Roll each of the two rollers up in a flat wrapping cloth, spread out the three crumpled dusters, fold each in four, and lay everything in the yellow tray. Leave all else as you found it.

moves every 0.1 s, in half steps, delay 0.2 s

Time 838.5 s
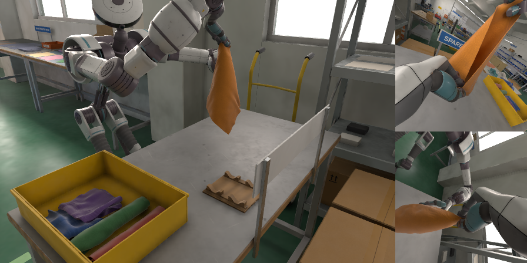C525 R522542554557579523463500593000t520549653i532560654m506560653e421568510 L514601567445547431421500562000t520454653i531439654m506441654e523591735

L504500501
hold
L504500499
L504500499
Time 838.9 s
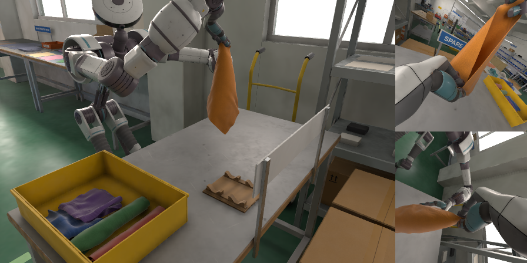C525 R522542554557579523463500593000t520549653i532560654m506560653e421568510 L515601566445547431421500562000t520454653i531439654m506441654e523591735

L504500499
hold
L504500499
hold
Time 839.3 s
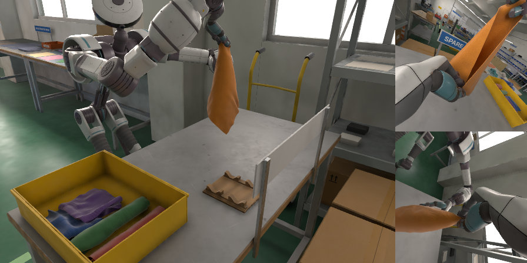C525 R522542554557579523463500593000t520549653i532560654m506560653e421568510 L516601566445547431421500562000t520454653i531439654m506441654e523591734

hold
L502500500
hold
L502500500
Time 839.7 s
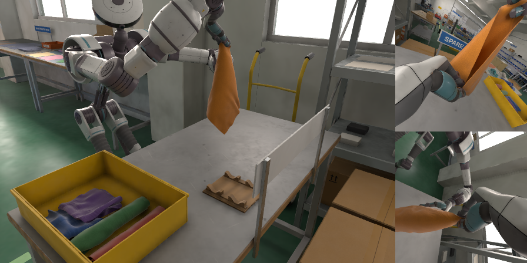C525 R522542554557579523463500593000t520549653i532560654m506560653e421568510 L516601566445547431421500562000t520454653i531439654m506441654e523591734

hold
hold
hold
hold
